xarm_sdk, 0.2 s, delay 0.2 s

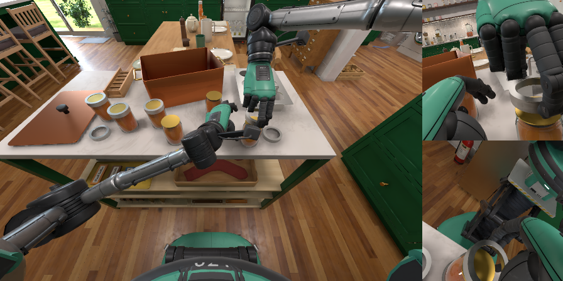R 470 -137 129, -1 0 -100, -100 0 1, 63, tips 15 7 124, 24 86 125, 6 85 125, -10 43 56, -22 42 51. L 478 -76 83, 40 -49 -78, -91 -8 -41, 84, tips 15 3 124, 24 -96 125, 7 -96 125, -10 -40 66, -21 -39 60. Base. Head 0 43. Camera 150 0 415, 61 0 -79, 0 -100 0
right.set_servo_cartesian([470.3, -137.2, 128.7, 179.6, -0.3, -89.7])
right.set_gripper_position(559)
right.move_thumb(15.1, 7.2, 124.3)
right.move_index(23.6, 85.8, 125.2)
right.move_middle(6.1, 84.8, 125.1)
right.move_ring(-10.0, 43.0, 55.8)
right.move_little(-21.8, 41.8, 50.6)
left.set_servo_cartesian([477.8, -76.3, 83.1, -152.1, -28.4, -99.2])
left.set_gripper_position(743)
left.move_thumb(14.9, 2.7, 124.5)
left.move_index(23.9, -96.1, 125.2)
left.move_middle(6.7, -96.2, 125.0)
left.move_ring(-10.0, -39.8, 66.0)
left.move_little(-21.5, -39.1, 59.7)
base.move(0.0, 0.0, 0.0)
head.move(0.1, 43.1)

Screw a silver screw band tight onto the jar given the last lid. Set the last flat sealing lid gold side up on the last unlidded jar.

right.set_servo_cartesian([470.4, -137.4, 128.7, 179.5, -0.3, -89.7])
right.set_gripper_position(426)
right.move_thumb(16.1, 23.1, 123.3)
right.move_index(22.9, 77.7, 125.2)
right.move_middle(6.0, 77.8, 124.1)
right.move_ring(-10.1, 43.3, 55.6)
right.move_little(-21.4, 41.8, 50.6)
left.set_servo_cartesian([477.1, -83.1, 79.5, -167.8, -51.7, -103.0])
left.move_thumb(15.0, 2.5, 124.4)
left.move_index(23.9, -96.3, 125.1)
left.move_middle(6.6, -96.4, 125.0)
left.move_ring(-10.0, -39.9, 66.2)
left.move_little(-21.0, -39.1, 59.2)
base.move(-0.1, -0.2, 0.0)
